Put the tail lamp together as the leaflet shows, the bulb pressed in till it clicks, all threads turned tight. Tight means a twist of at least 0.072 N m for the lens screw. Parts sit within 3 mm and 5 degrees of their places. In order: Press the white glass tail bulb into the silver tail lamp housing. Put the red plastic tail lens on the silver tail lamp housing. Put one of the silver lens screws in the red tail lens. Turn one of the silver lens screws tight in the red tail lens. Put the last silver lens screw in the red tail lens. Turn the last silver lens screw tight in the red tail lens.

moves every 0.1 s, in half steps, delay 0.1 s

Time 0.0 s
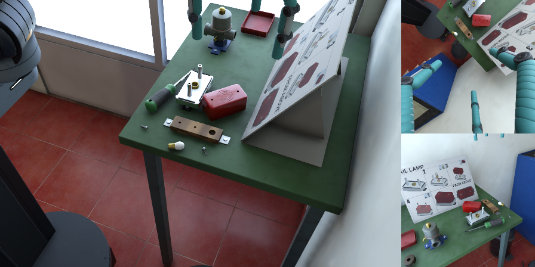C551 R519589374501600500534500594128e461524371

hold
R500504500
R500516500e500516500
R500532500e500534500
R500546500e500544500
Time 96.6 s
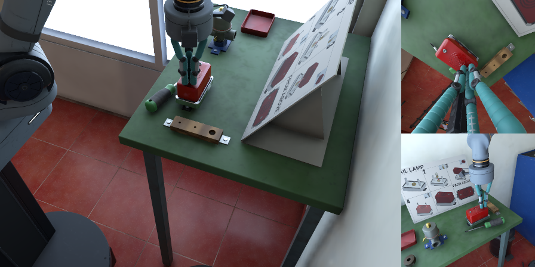C551 R495655421500600500577500436008e455548395

R500498500500524500510
R500498500500500500500
R500498500500486500500
R498500501500446500500
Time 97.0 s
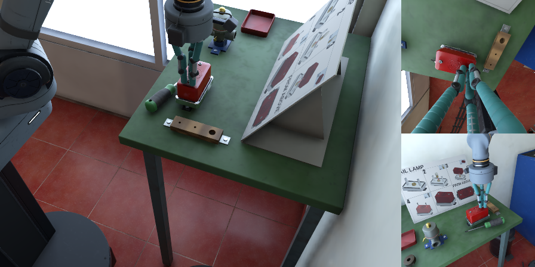C551 R496655421500600500563500422013e454548395

R500500500500404500500
R500500500500386500500
R500500500500382500500
R500500500502380499500
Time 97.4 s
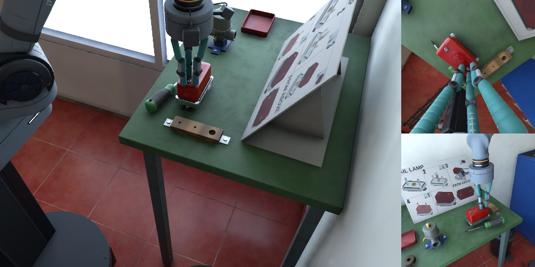C551 R495655421500600500596500471018e455549394

R500500500502380501500
R501500498501382502500
R502502499501382502500
R500502500502382501500
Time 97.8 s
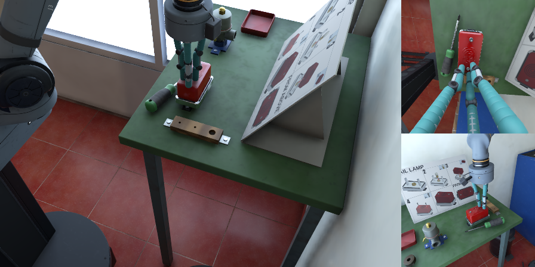C551 R496655421500600499576500565018e456550392

R500500500502380501500
R500498500502380499500
R500500500502382499500
R500500500500382500500
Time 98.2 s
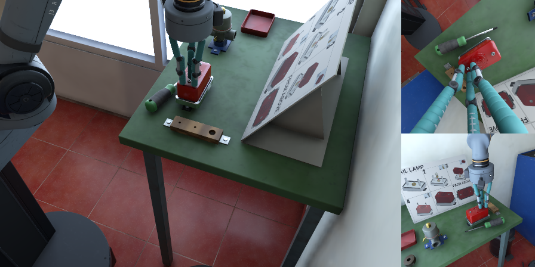C551 R495655421500600500497500600018e456550390

R500500500501382502500
R500500500501380502500
R500500500501380502500
R500500500502382501500
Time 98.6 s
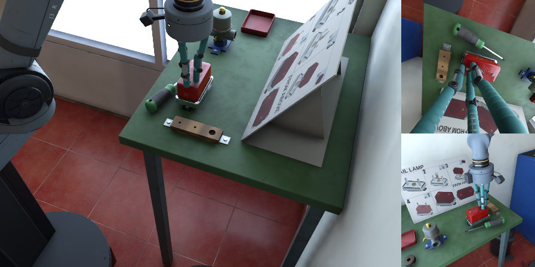C551 R495655421500600500428500570018e457551389

R500500500502382501500
R500500500502382499500
R500500500500380500500
R500500500500382500500
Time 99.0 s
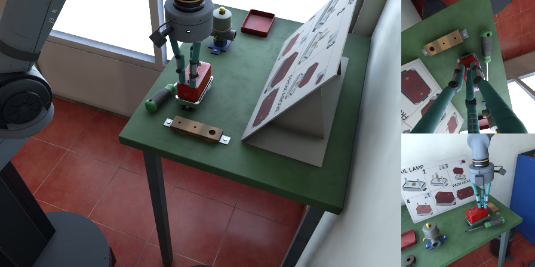C551 R495655421500600500401500488018e457552388

R500500500500382500500
R500500500501380502500
R500500500501382502500
R500500500502382499500
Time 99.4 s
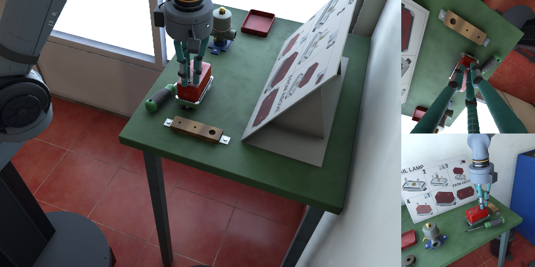C551 R495655421500600499446499416018e458552387

R500500500502390499500
R500500500500430500500
R500500500500474500500
hold
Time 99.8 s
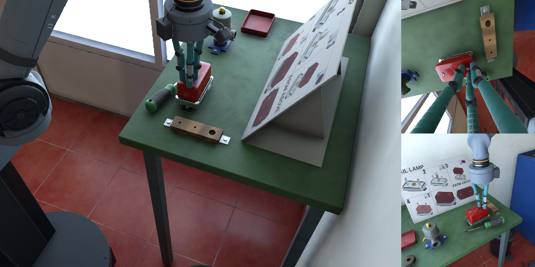C551 R495655421500600500517500401018e458553387

hold
R502500499500504500482
R502500499500514500500
R500500500500554500500
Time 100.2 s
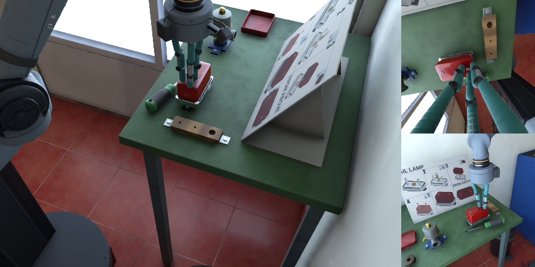C551 R495655421500600500517500401014e458553386

R500500500500596500500
R500500500500616500500
R500500500498618501500
R500500500498620501500
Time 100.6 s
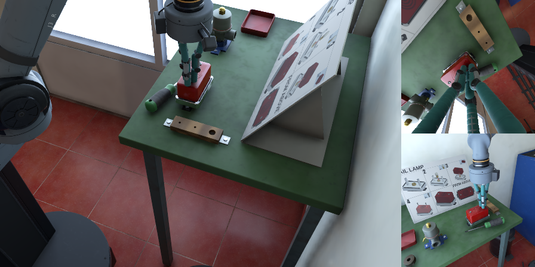C551 R495655421500600500460500408008e458552387

R500500500498620501500
R500500500500618500500
R500500500500618500500
R500500500498618501500
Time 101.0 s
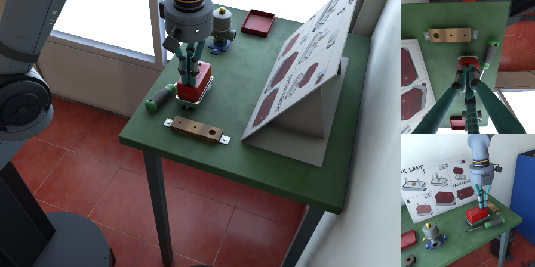C551 R495655421500600500403500474007e457552388

R500500500498620501500
R500500500498618499500
R500500500499616498500
R500500500500618500500
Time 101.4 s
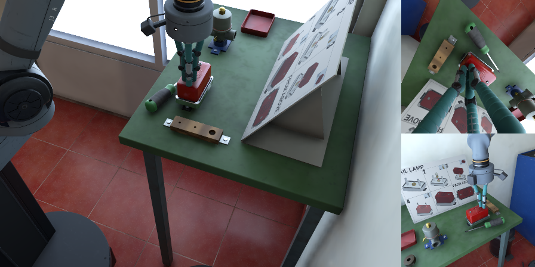C551 R495655421500600500426500567008e457551389

R500498500500618500500
R500498500498618501500
R500498500498618501500
R500498500500618500500
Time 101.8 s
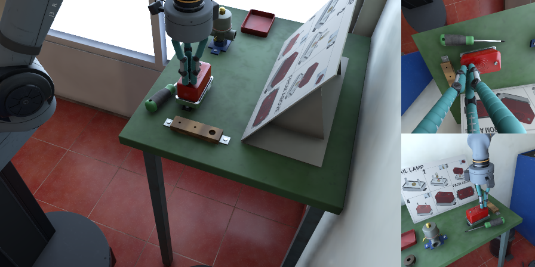C551 R495655421500600500493500600007e457550390

R500498500499620498500
R500498500498618499500
R500498500498618501500
R500498500500618500500
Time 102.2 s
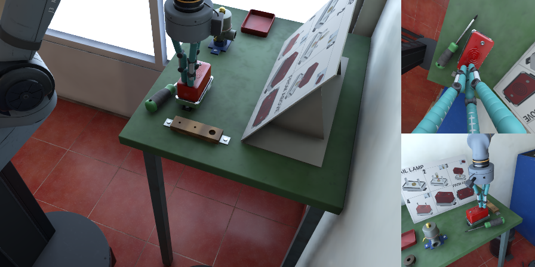C551 R495655421500600500573500568007e456549392

R500498500499618498500
R500498500498618499500
R500498500498618501500
R500498500498618501500
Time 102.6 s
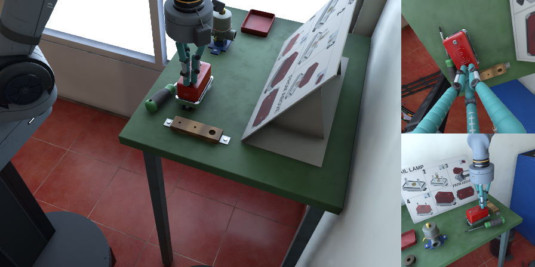C551 R495655421500600500599500487007e455549394

R500498500498610501500
R500498500498570499500
R500498500499526498510
R500498500500500500500
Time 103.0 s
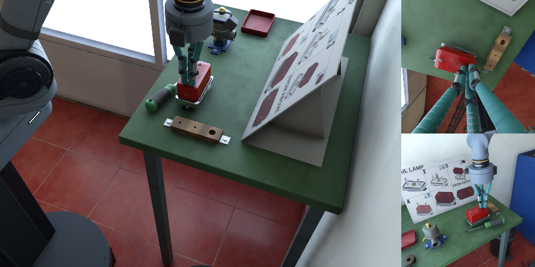C551 R495655421500600500564500423007e455548396

R500498500500484500500
R500502500500446500500
R500500500500404500500
R500500500501384502500
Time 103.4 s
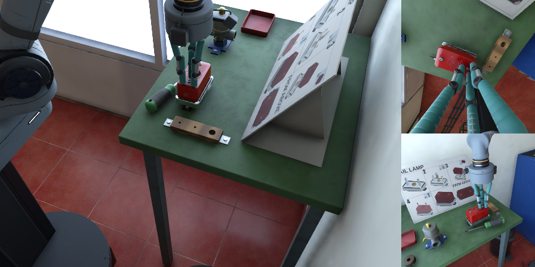C551 R496655421500600500576500435018e455548395

R500500500501382502500
R500500500502382499500
R499500498502380499500
R499500498502380501500
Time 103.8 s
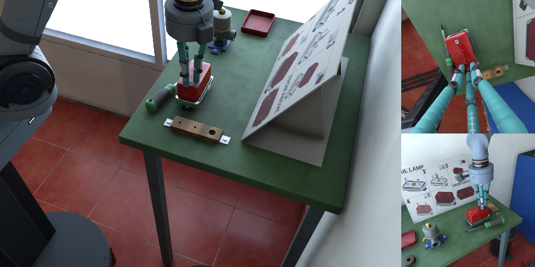C551 R496655421500600499599500516018e455549393

R500500500501382502500
R501502502501382502500
R500500500502382501500
R500500500502380501500
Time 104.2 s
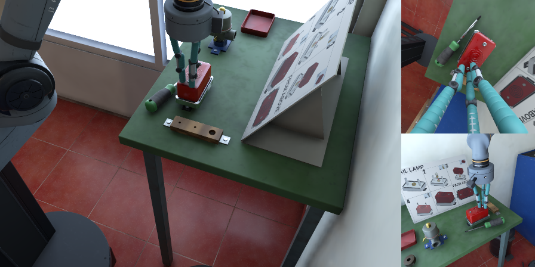C551 R495655421500600499550501587018e456550392

R500500500502380499500
R500500500502382499500
R500500500500382500500
R500500500501382502500
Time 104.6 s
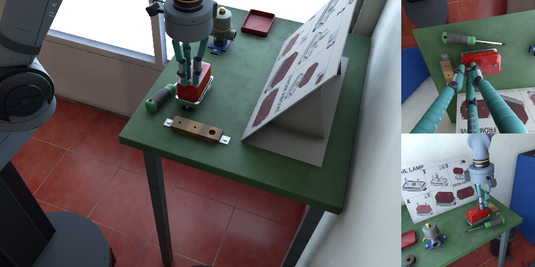C551 R495655421500600500464500593018e457550390

R500500500501380502500
R500500500501382502500
R500500500502382499500
R500500500502380499500
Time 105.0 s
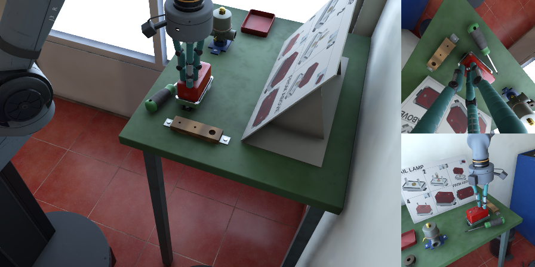C551 R495655421500600500402500520018e457551388

R500500500501382502500
R502500499501382502500
R500500500500382500500
R500500500502380499500
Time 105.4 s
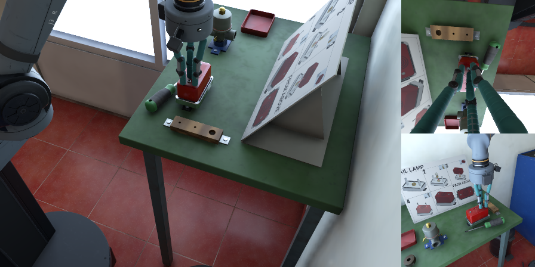C551 R496655421500600500422500437018e458552387

R500500500502380499500
R500500500500382500500
R500500500500390500500
R500502500501432502500
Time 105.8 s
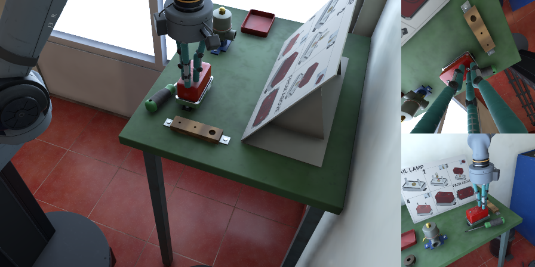C551 R495655421500600500489500401018e458553387

R500504500500476500500
hold
R500502500500500500500
hold
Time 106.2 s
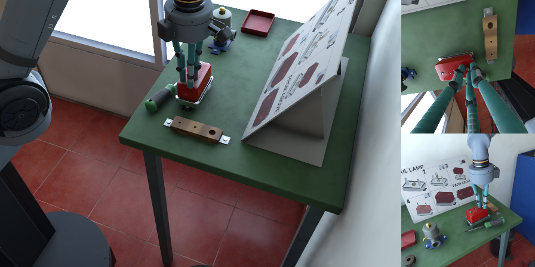C551 R495655421500600500520500402018e458553387

hold
hold
R500502500500502500482
R500502500500504500500
R500502500500514500500
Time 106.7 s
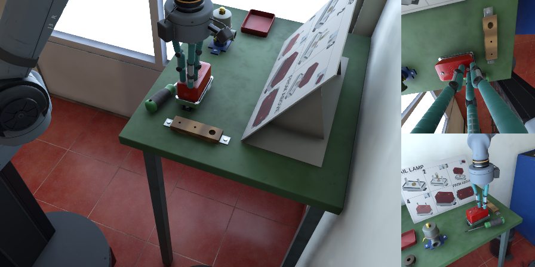C551 R495655421500600500520500402016e458553387

R500500500500554500500
R500500500500594500500
R500500500498614501500
R500500500498618501500
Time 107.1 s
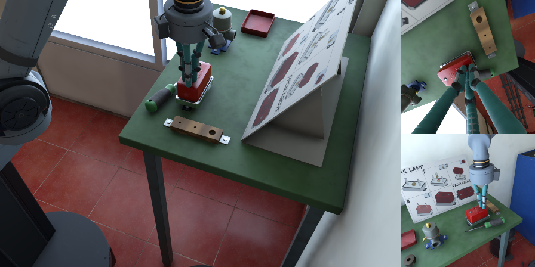C551 R495655421500600500482500402008e458553387

R500500500498620501500
R500500500500620500500
R500500500500618500500
R500500500500618500500
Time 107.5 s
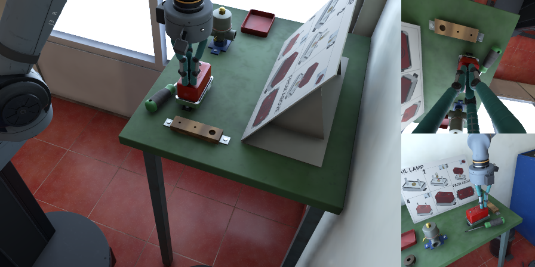C551 R495655421500600500412500452008e458552388

R500500500500620500500
R500500500498620501500
R500500500498620501500
R500500500498620501500
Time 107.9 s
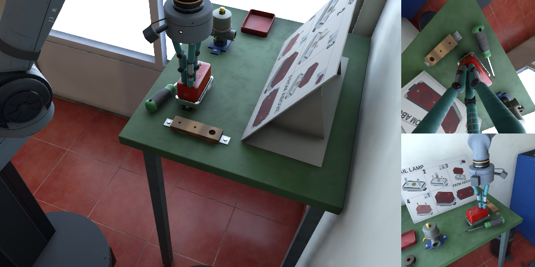C551 R495655421500600500407500538008e457551389

R500500500498618501500
R500500500498620501500
R500500500500620500500
R500500500500620500500
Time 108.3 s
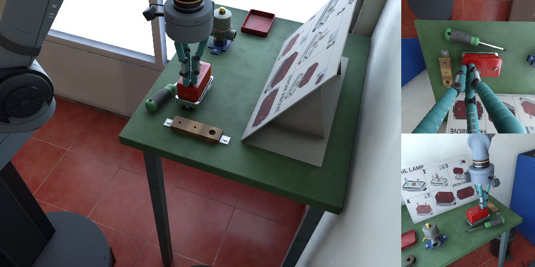C551 R495655421500600500471500596008e457550390

R500500500498618501500
R500500500498618501500
R500500500498620501500
R500500500498620501500
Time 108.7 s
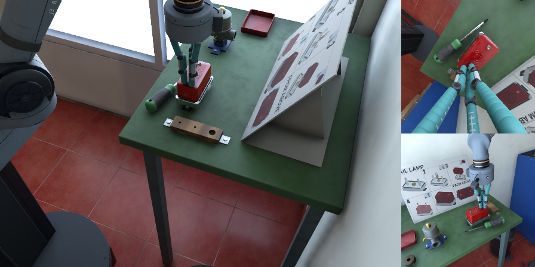C551 R495655421500600500555500583008e456550391

R500500500498620501500
R500500500498620501500
R500500500498620501500
R500498500498620501500
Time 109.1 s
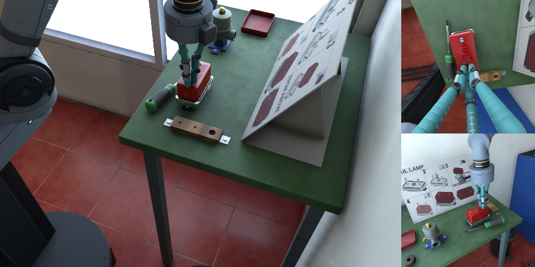C551 R495655421500600500600500509008e456549393

R500498500499620502500
R500498500499612502500
R500500500500572500500
R500498500500524500510
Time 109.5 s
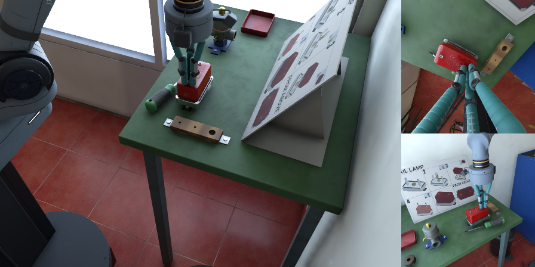C551 R495655421500600500571500430008e455549395

R500496500500500500500
R500494500500486500500
R500494500500448500500
R500496500500410500500
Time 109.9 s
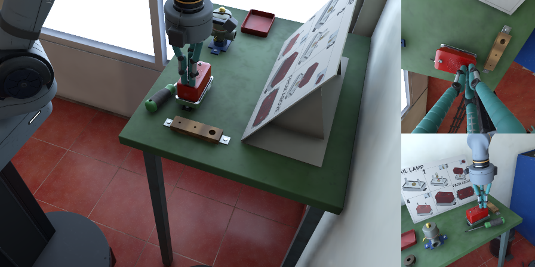C551 R495655421500600500566500425009e454548395

R500502500501392502500
R500502500501386502500
R500500500502386499500
R500500500502386499500
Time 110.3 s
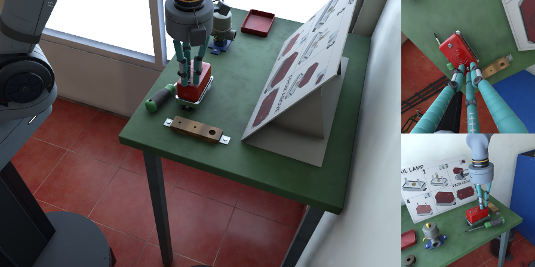C551 R495655421500600499599500490018e455549394

R500500500502388501500
R500500500501388502500
R499500498500388500500
R500500500502388499500
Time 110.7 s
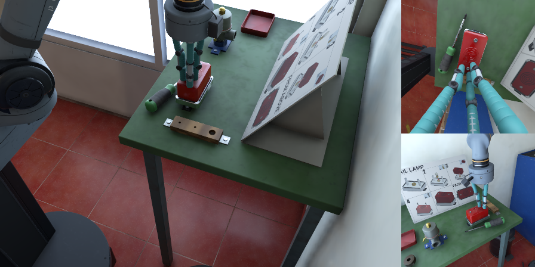C551 R495655421500600500574500567018e456549392

R500500500502388501500
R500500500501388502500
R500500500501388502500
R500500500500388500500
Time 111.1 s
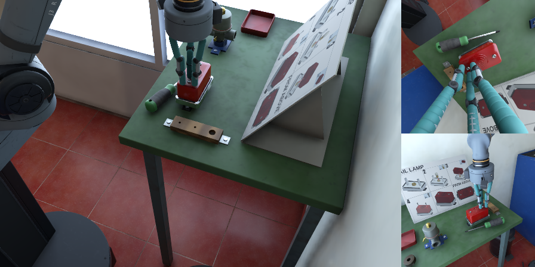C551 R495655421500600500499500600018e456550390

R500500500502388499500
R500500500502386501500
R502500499501388502500
R502502499500396500500
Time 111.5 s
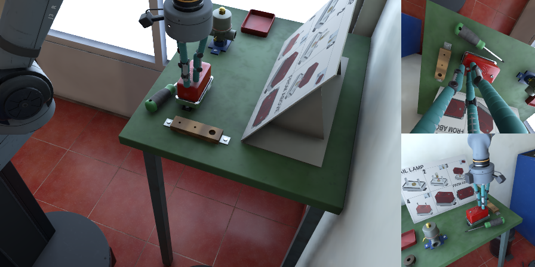C551 R495655421500600500418500558018e457551389

R498504501500434500500
R498504501500476500500
R500502500
hold
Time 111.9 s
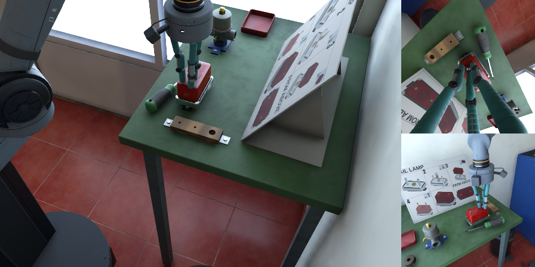C551 R495655421500600500402500521018e457551388

hold
R500502500
R500504500501500502482
hold
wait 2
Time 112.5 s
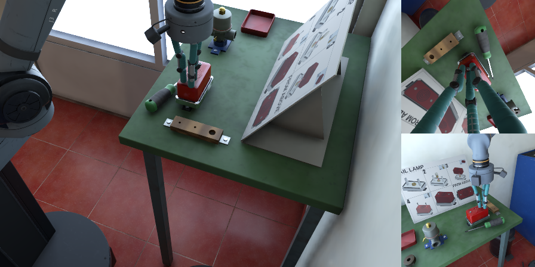C551 R495655421500600500402500521011e458551388

hold
hold
R500502500500508500500
R500502500498546499500
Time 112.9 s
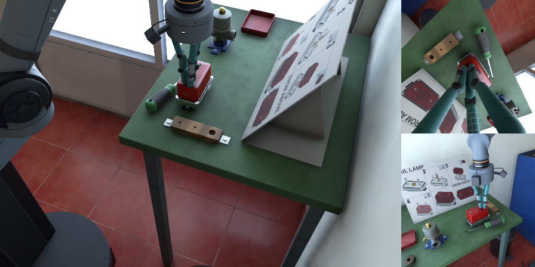C551 R495655421500600500402500521008e458552388

R500502500498586499500
R500502500500608500500
R500502500500612500500
R500502500500612500500
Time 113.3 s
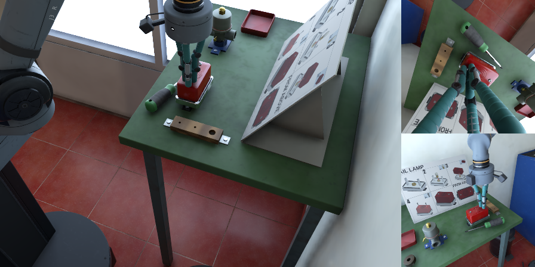C551 R495655421500600500427500568008e457551389

R500502500498612501500
R500502500498612501500
R500502500500612500500
R500502500500612500500
